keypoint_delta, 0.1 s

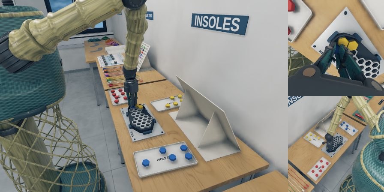R -101 564 969, -1 100 0, 74 0 -67, 13. Base. Camera 641, -2 47 88, 100 4 0

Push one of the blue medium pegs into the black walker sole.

R500500500500501500500501500 B500500500
